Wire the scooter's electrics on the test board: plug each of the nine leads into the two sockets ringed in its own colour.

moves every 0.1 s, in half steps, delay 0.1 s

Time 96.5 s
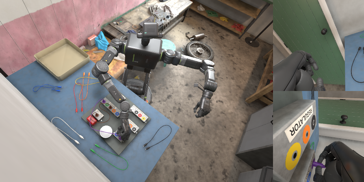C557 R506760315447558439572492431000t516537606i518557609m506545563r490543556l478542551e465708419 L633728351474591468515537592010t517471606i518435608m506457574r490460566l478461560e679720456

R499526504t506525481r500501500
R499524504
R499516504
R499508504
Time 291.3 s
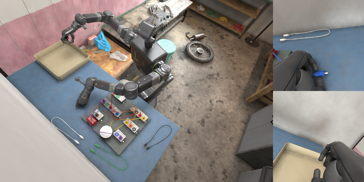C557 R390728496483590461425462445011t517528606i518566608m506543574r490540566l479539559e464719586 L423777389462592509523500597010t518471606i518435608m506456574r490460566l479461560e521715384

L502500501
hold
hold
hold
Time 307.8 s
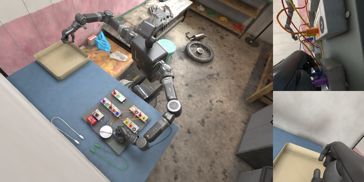C557 R391728496483590461425462445011t517528606i518566608m506543574r490540566l479539559e464719586 L498761323419558492515507401000t511463605i518444608m507455563r490457556l478459551e591714353

L504496501
L504496501
hold
hold
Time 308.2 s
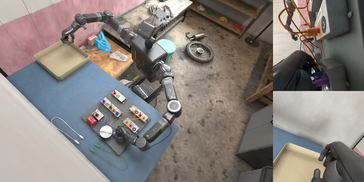C557 R390728496483591461425462445011t517528606i518566608m506543574r490540566l479539559e464719586 L498760323419559492515507401000t512463606i518444609m507455563r490457556l478459551e591714353

L502500499
L500504500
L499512498
L499520498
L500528500
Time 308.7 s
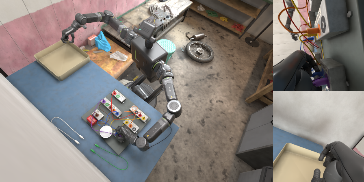C557 R391728496482590461426462445011t517528606i518566608m506543574r490540566l479539559e464719586 L498760323419558492515507401000t512463606i518444608m507455563r490457556l478459551e591714353

L502532499
L502532499
hold
L502522499
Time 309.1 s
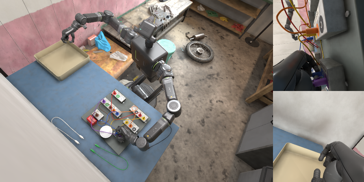C557 R391728496483590461426462445011t517528606i518566608m506543574r490540566l479539559e464719586 L498761323418557492515507401000t511463605i518443608m507455563r490457556l478459551e591715353

L502514499
L502506499
L500498500
L500498500
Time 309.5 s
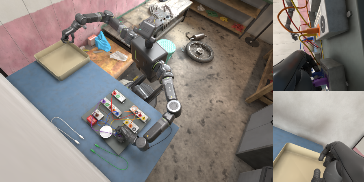C557 R391728496483590461425462445011t517528606i518566608m506543574r490540566l479539559e464719586 L498761323419558492515507401000t512463605i518443608m507455563r490457556l478459551e591715353

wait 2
L502500499
hold
Lt508480488i505520486m500500503r500501502l501500501
Lt506495497i501505495m500501507r500502506l501502506
Lt505506501i499493499m500500508r500502505l501502505
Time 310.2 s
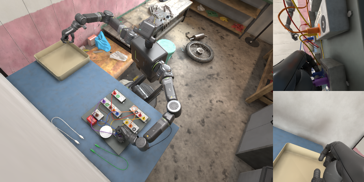C557 R391728496483590461425462445011t517528606i518566608m506543574r490540566l479539559e464719586 L498760323419558492515507401000t513463605i518444608m507456563r490457556l478459551e591714353

Lt505509502i499491499m500501508r500502508l501502507
Lt504509503i499490500r500501506
Lt502507501i499495501r500500506l500500503
Lt502504500i500499501m499500502r500499504
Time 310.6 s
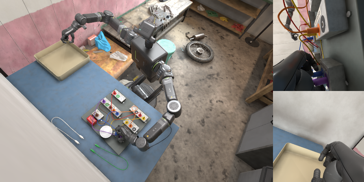C557 R390728496483591461425462445011t517528606i518566608m506543574r490540566l479539559e464719586 L498761323419559492515507401010t517471607i518435607m507457572r490460565l479461558e591714353

hold
hold
Lt500500499m500499501
Lt500499499
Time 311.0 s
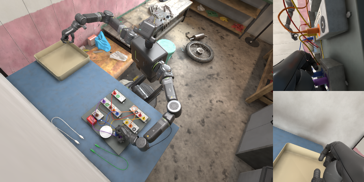C557 R391728496483590461425462445011t517528606i518566608m506543574r490540566l479539559e464719586 L498761323419559492515507401014t519474607i518434608m506457574r490460568l479461559e591714353

L501496502t500498500r499500500
L505480503t500498500
L511456503r500500499
L515426502t499499500
L518404505t499499500e522460506
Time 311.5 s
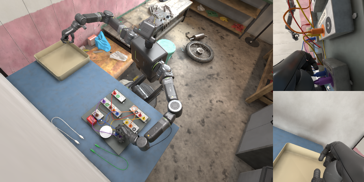C557 R390728496483591461425462445011t517528606i518566608m506543574r490540566l479539559e464719586 L499757323419559492515507401012t519472606i518434608m506456574r489460568l479461559e593713354

L518394514r500500499
L518396526
L518416534
L521436538
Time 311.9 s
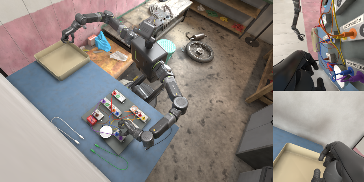C557 R391728496483590461425462445011t517528606i518566608m506543574r490540566l479539559e464719586 L502736326419559492515507401011t518471606i518434608m506456574r490460567l479461559e599705356

L517458533
L513474523
L507486510
hold
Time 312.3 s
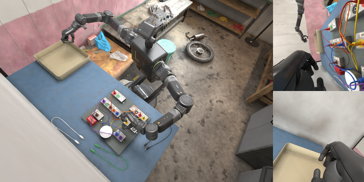C557 R391728496483590461425462445011t517528606i518566608m506543574r490540566l479539559e464719586 L506726332419559492515507401011t518471606i518434608m506456574r490460566l479461559e606704357

hold
hold
B500501499
B497508492
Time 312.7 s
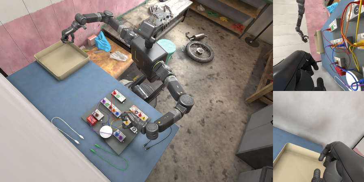C557 R391728496483591461425462445011t517528606i518566608m506543574r490540566l479539559e464719586 L506725333419559492515507401011t518471606i518434608m506456574r490460566l479461559e606704358

B492521479
B488535464
B484545453
B482551448
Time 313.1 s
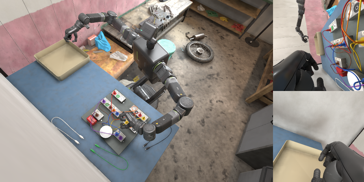C557 R398729502481590462422462450011t517528606i518566608m506543574r490540566l479539559e477719587 L503725332419559497509507401011t518471606i518434608m506456574r490460566l479461559e605704350

B482553447
B484550449
B487540458
B491528471
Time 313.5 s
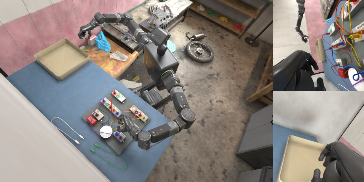C557 R423728513474590466415462463011t517528606i518566608m506543574r490540566l479539559e513719585 L499725328419558510493507401011t518471606i518434608m506456574r490460566l479461559e602704331

B495514486
hold
hold
hold
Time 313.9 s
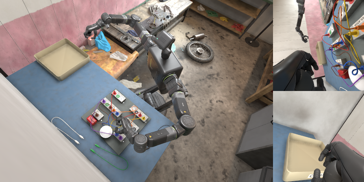C557 R431728516472590467413462467011t517528606i518566608m506543574r490540566l479539559e526719582 L497726327420559514487507401011t518471606i518434608m506456574r490460566l479461559e600704324

L503500497
hold
hold
hold
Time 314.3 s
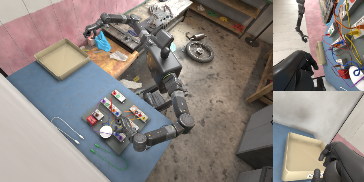C557 R430728516473590467413462467011t517528606i518566608m506543574r490540566l479539559e525719583 L496726328420559514488507401011t518471606i518434608m506456574r490460566l479461559e600704325

hold
hold
L501496502
L497490503503498503500
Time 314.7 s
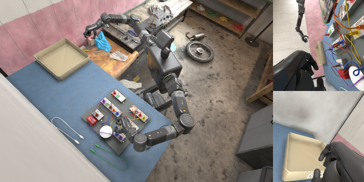C557 R430728516473591467413462467011t517528606i518566608m506543574r490540566l479539559e525719583 L496726328420559514488507401011t518471606i518434608m506456574r490460566l479461559e600704325

L489480505506494507500
L479472508511490511500
L472460510516486514500
L467450509521482517500e500496500
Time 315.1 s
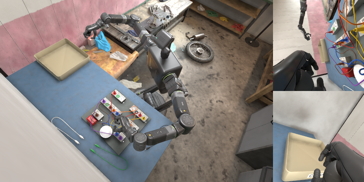C557 R430728516473590467413462467011t517528606i518566608m506543574r490540566l479539559e525719583 L494722329417554513491511401011t518471606i518434608m506456574r490460566l479461559e600704324

L463438510526480520500e502494501
L460428507531476521500e500498500
L459422501537472521500e502502499
L461420494543468519500e506500500
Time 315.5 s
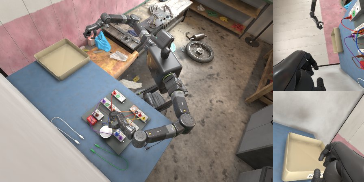C557 R430728516473591467413462467011t517528606i518566608m506543574r490540566l479539559e525719583 L485709330409541509503529404011t518471606i518434608m506456574r490460566l479461559e600703325

L465420487546466516500e506500500
L469424479551464513500e506500500
L474430472557462509500e506498500
L478444467559462504500
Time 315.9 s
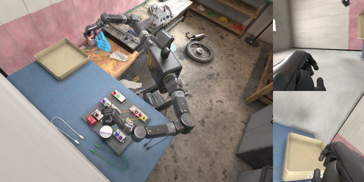C557 R430728516473591467413462467011t517528606i518566608m506543574r490540566l479539559e525719583 L476693327404529498520560422011t518471606i518434608m506456574r490460566l479461559e600703325

L483462463562462497500
L487482462562464491500
L492500465564466484500
L498518471564468478500e504496501
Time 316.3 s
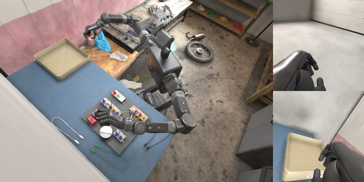C557 R430728516473590467413462467011t517528606i518566608m506543574r490540566l479539559e525719583 L472685319407534486537585463011t518471606i518434608m506456574r490460566l479461559e601703325

L505534482562470470500e504496501
L512554497559474465500
L517564510558478461500
L523570523553482458500
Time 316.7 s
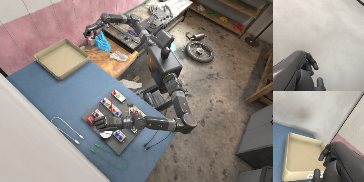C557 R430728516473590467413462467011t517528606i518566608m506543574r490540566l479539559e525719583 L473693315419558488557582513011t518471606i518434608m506456574r490460566l479461559e602703325

L531568535548488457500
L537568544544490457500
L543564548538494456500
L546556552532498458500
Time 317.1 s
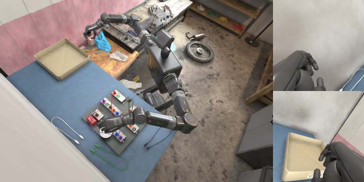C557 R430728516473591467413462467011t517528606i518566608m506543574r490540566l479539559e525719583 L478707321438578504572555542011t518471606i518434608m506456574r490460566l479461559e603702325

L547546549527500461500
L546540547523500464500
L542532540519502470500
L536524533514502475500
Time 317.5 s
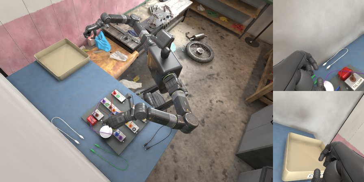C557 R430728516473590467413462467011t517528606i518566608m506543574r490540566l479539559e525719583 L490720334465590524583518553011t518471606i518434608m506456574r490460566l479461559e603701325

L528516525511502480500
L519508517507502488500
L511502509505502495500
L505500503
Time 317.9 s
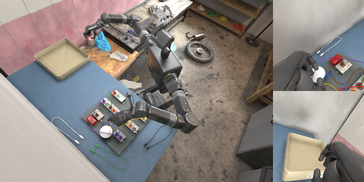C557 R430728516473590467413462467011t517528606i518566608m506543574r490540566l479539559e525719583 L496725340478592533585501553011t518471606i518434608m506456574r490460566l479461559e603701325

hold
hold
hold
L492504486
L479512470
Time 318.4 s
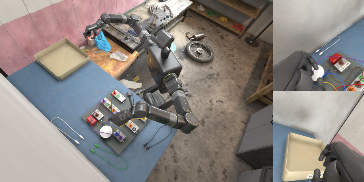C557 R430728516473590467413462467011t517528606i518566608m506543574r490540566l479539559e525719583 L496725341479592534585500553011t518471606i518434608m506456574r490460566l479461559e603701325

L465520448
L452526432
L449530427
L448532425498500501500
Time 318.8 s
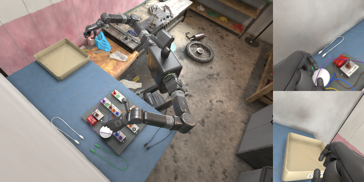C557 R430728516473590467413462467011t517528606i518566608m506543574r490540566l479539559e525719583 L489729331480592534585500552011t518471606i518434608m506456574r490460566l479461559e598701325

L448530425
L449532429
L455544436
L464560446
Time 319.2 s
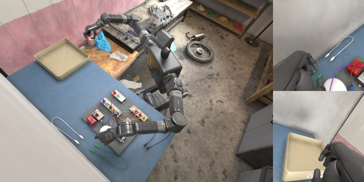C557 R430728516473591467413462467011t517528606i518566608m506543574r490540566l479539559e525719583 L478736315480592534585500552011t518471606i518434608m506456574r490460566l479461559e585703326

L478578467
L492588486e491528498
L501580496
L504566499
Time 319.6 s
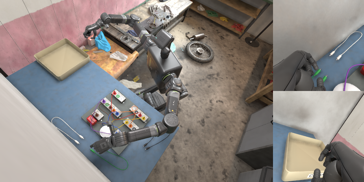C557 R430728516473591467413462467011t517528606i518566608m506543574r490540566l479539559e525719583 L472752307480592533585500552011t518471606i518434608m506456574r490460566l479461559e579709327

L502546501
L502528501
L502512501
hold
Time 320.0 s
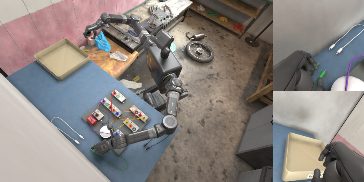C557 R430728516473590467413462467011t517528606i518566608m506543574r490540566l479539559e525719583 L473764307480592533585500552011t518471606i518434608m506456574r490460566l479461559e579713326

L502498499
hold
L500498500
L493506498
L484514496499502498500
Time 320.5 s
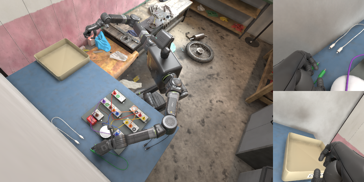C557 R430728516473590467413462467011t517528606i518566608m506543574r490540566l479539559e525719583 L473764307479592533585500552011t518471606i518434608m506456574r490460566l479461559e579714326

L478518496499504498500
L479518498500506500500
L489526497
L498532499
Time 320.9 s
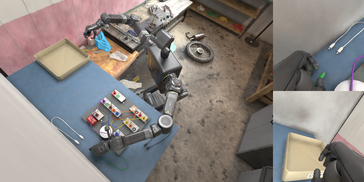C557 R430728516473591467413462467011t517528606i518566608m506543574r490540566l479539559e525719583 L468768306481592534587499550011t518471606i518434608m506456574r490460566l479461559e572716328

L502532499
L502526501
L502518499
L502512501
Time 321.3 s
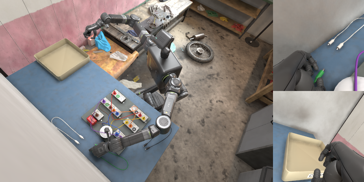C557 R430728516473590467413462467011t517528606i518566608m506543574r490540566l479539559e525719583 L468775306481592534587500550011t518471606i518434608m506456574r490460566l479461559e571720328

L502508499
hold
hold
Lt500498500i500503500
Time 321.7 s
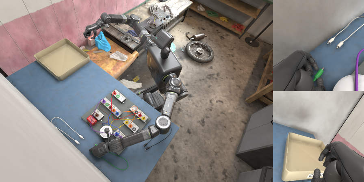C557 R430728516473590467413462467011t517528606i518566608m506543574r490540566l479539559e525719583 L468776306481592533587500550011t518471606i518435608m506456574r490460566l479461559e571721328

Lt500496500i500505500
L502500501t500496500i501505500
Lt500497500i501506500
Lt500498500i501506500
Lt500498500i500503500
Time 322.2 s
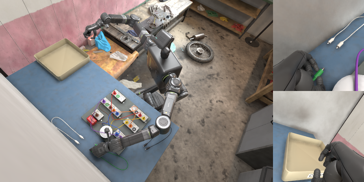C557 R430728516473591467413462467011t517528606i518566608m506543574r490540566l479539559e525719583 L468776306481592533587500550005t518468606i518439608m506456574r490460566l479461559e571721328

Lt500500499i500502498r500500499
Lt500497497i500504496m500500497r500500497l500500498
Lt501494496i501507495l501500497
Li501505497m500500497r500500497
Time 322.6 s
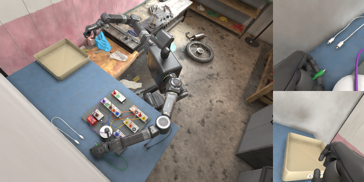C557 R430728516473590467413462467011t517528606i518566608m506543574r490540566l479539559e525719583 L468776306481592533587500550003t518467606i518442607m506456574r490460565l478461559e571721328

Lt501494498i501507498m500500497r500500497l501499497
Lm500500497r500500497
Lm500500497r500500497l500500498
Lt500493497m500500497r500500497l500500498
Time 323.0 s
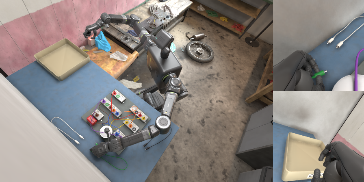C557 R430728516473590467413462467011t517528606i518566608m506543574r490540566l479539559e525719583 L468776306481592533587500550001t518466605i519443607m506456570r490460562l479460556e571721328

hold
L502494499t501493497m500500497r500499497l500499498
L502488499
L502476499t501496498i501505497m500500497r500499498l500499498
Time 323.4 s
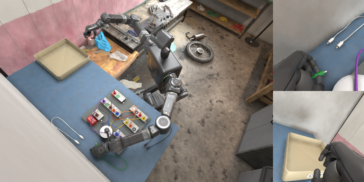C557 R430728516473590467413462467011t517528606i518566608m506543574r490540566l479539559e525719583 L468776306481592533587500550000t517465606i519444608m506456566r490460559l479460553e571721328

L502470499t501498499i501503498m500499498r500499499
L502468499m500499499r500498499l500499500e501482502
L502470501t500498499m500499501r500499500
hold
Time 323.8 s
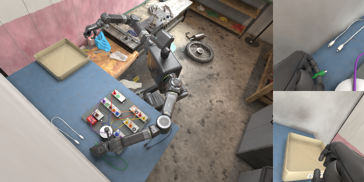C557 R430728516473590467413462467011t517528606i518566608m506543574r490540566l479539559e525719583 L468771306481592534587500550001t518466606i519444608m506456563r490458557l478459551e572718328

L502494501
hold
hold
L502496499
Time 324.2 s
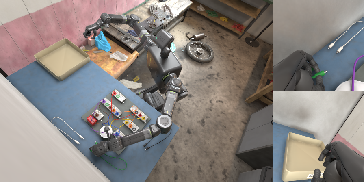C557 R430728516473591467413462467011t517528606i518566608m506543574r490540566l479539559e525719583 L468769306481592534587500550001t518466606i519443608m506455565r490458557l478458552e572717328

hold
L502494499r499500501l501501501
L502482499498500501500t500497498r499500500l501501500
L501464502496500499500
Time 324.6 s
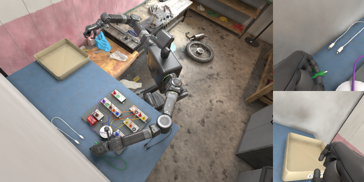C557 R430728516473591467413462467011t517528606i518566608m506543574r490540566l479539559e525719583 L468769306481592533587500550001t518466606i519443608m506455565r490458558l478459552e572717328

L501440504486502496500m500500499l500500499
L501424510476504490500
L503412520470504488500e499438511
L504410530466504489500e501432512
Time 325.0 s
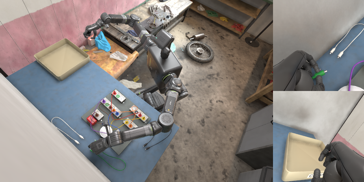C557 R430728516473590467413462467011t517528606i518566608m506543574r490540566l479539559e525719583 L468756307486597522588502548001t518465606i519443608m506455564r490458557l478459552e572710329

L507418546465504487500i501504498r500499499e503432518
L511432561465504487500t501496498i501505497l500499500
L515456577465504487500t501495498i501506497m500500499l500499499
L516472589463504487500t501494497i501507496
